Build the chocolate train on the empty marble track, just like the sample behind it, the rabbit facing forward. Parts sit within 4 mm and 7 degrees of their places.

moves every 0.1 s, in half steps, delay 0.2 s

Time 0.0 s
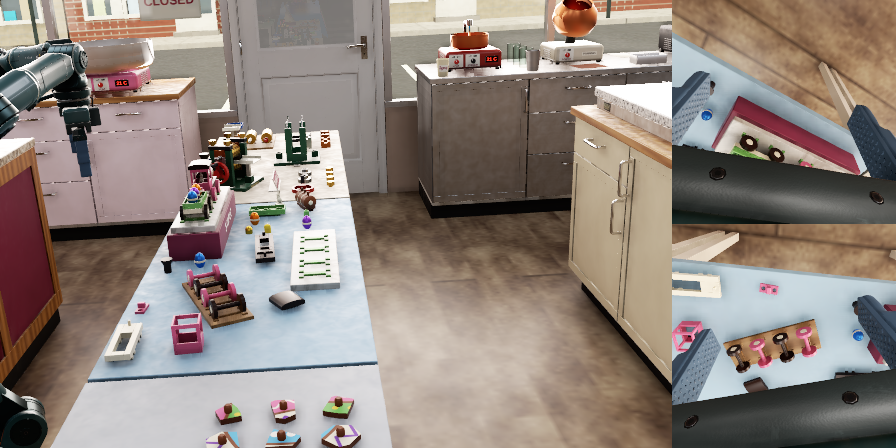C519 R367590620499600499464500593110e356547547 L341592685501600500466501594110e284548733

hold
R500494500 L500494500
R500480500e500482500 L500480500e500482500
R500464500e500464500 L500464500e500464500
R500454500e500454500 L500454500e500454500
R500452500e500454502 L500450500e500454498
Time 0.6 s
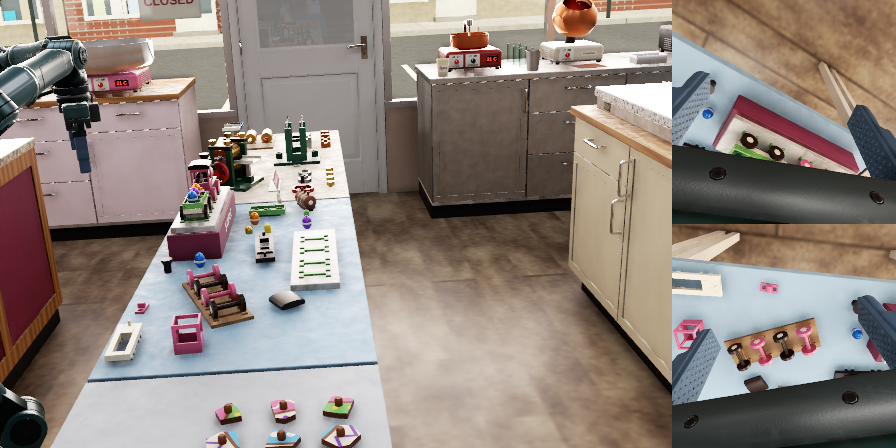C519 R367584620499600499464500593110e356543547 L341586685501600500466501594110e284544733

R500452500e500456502 L500452500e500456498
R500462500e500460500 L500462500e500460500
R500478500e502468498 L500478500e500468502
hold
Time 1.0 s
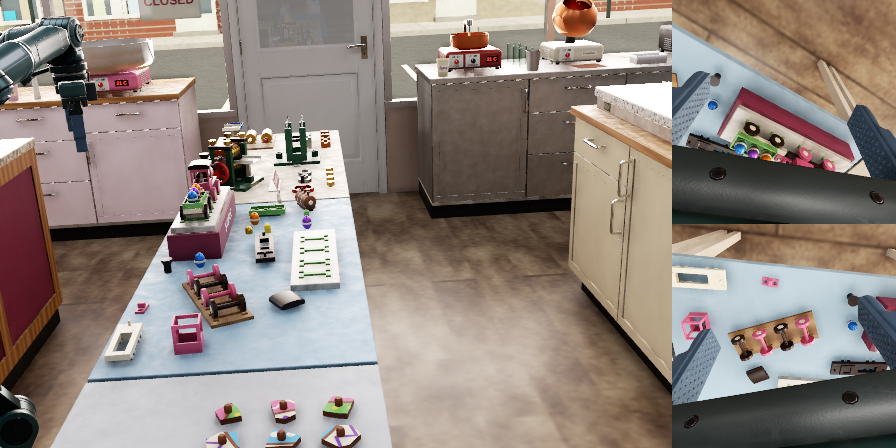C519 R367576620499600499464500593110e356533547 L341577685501600500466501594110e284535732

hold
hold
hold
hold
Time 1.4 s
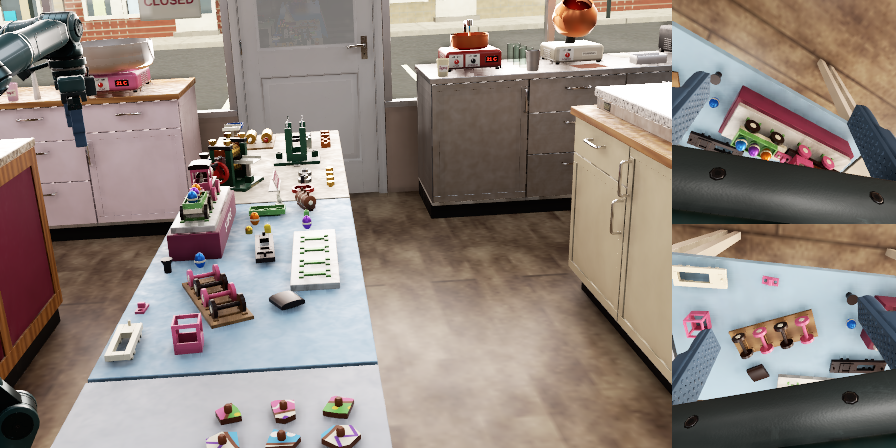C519 R367575620499600499464500593110e356531547 L341576685501600500466501594110e284533733

B502501499
B510502494
B521505488
B532507482
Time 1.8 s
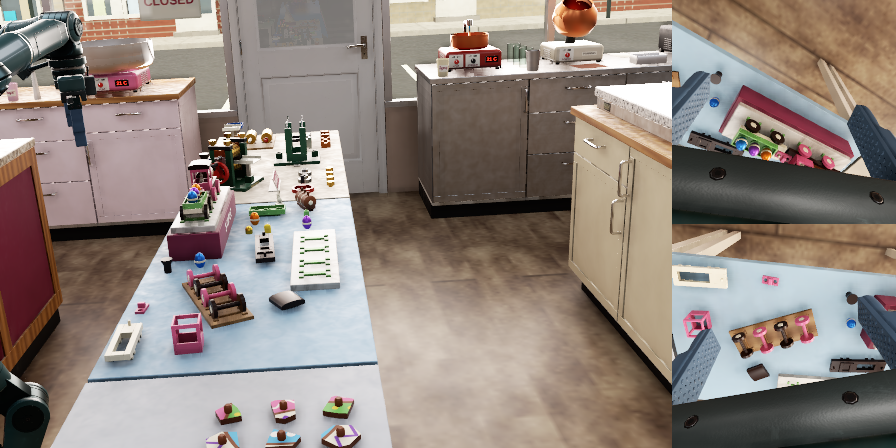C519 R369574620500600500465500594110e357531547 L344576685501600500467501594110e286533733

B541509477
B550511472
B556513468
B561514464
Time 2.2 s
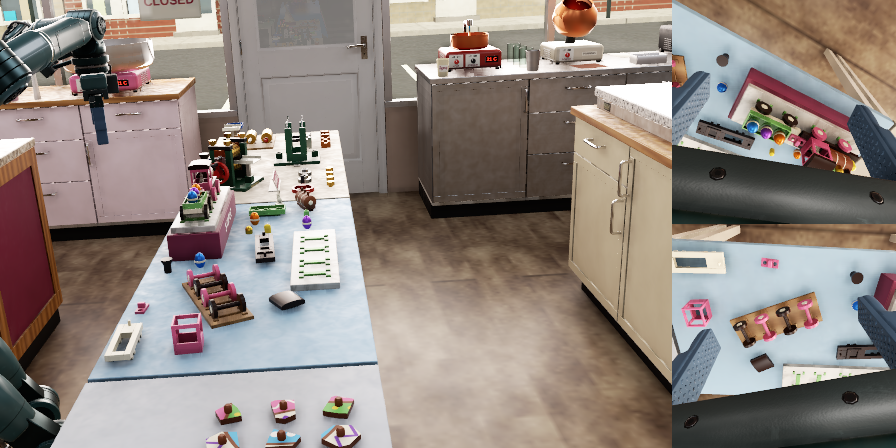C519 R383575622500600500471500596110e367531550 L362576689501600500473500596110e308533741

B564514463
B565513463
B564513463
B561513465
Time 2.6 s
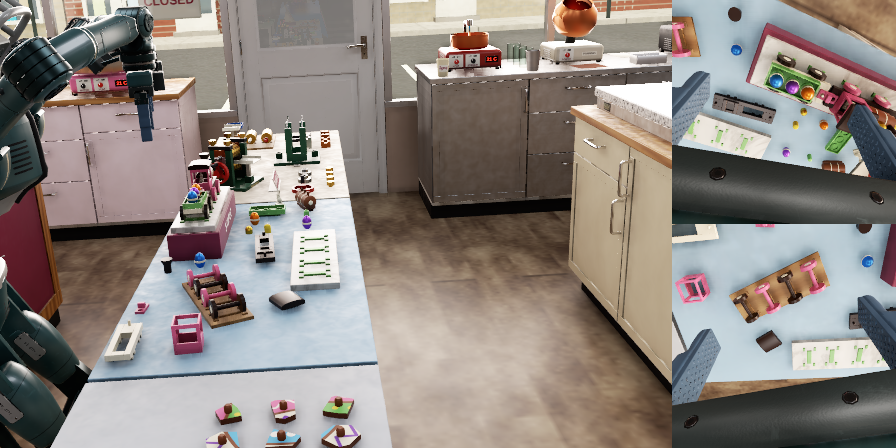C519 R410575624499600500483500599110e383531554 L397576693500600499485501599110e346533750

B557512467
B550511471
B542510475
B533508481
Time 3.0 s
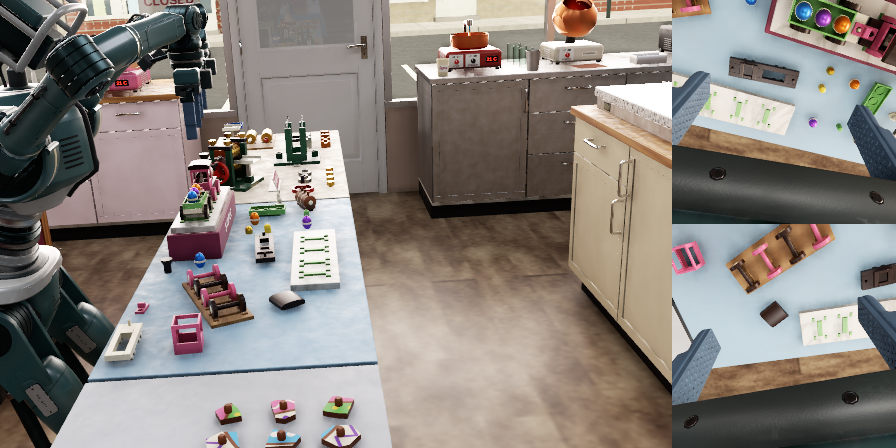C519 R429575623499600500492500600110e398531555 L422576692500600499493501600110e381533754

B523505487
B512503493
hold
hold
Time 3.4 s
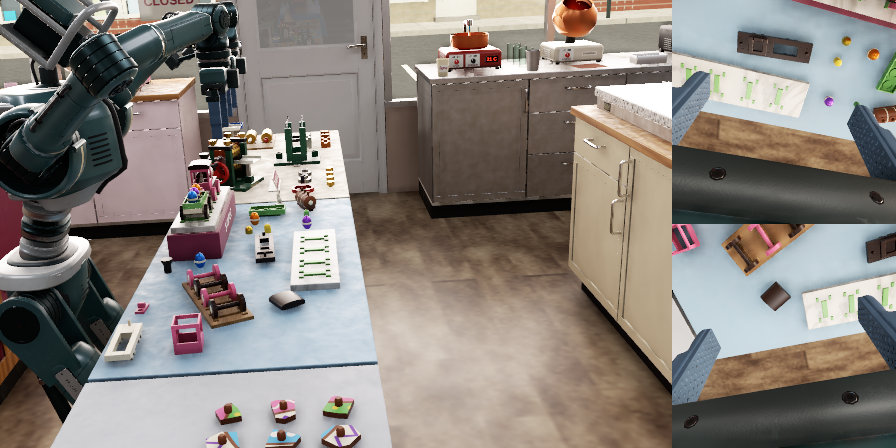C519 R439575622499600500496500600110e405531556 L435576691500600499498501600110e396533755

hold
hold
hold
hold
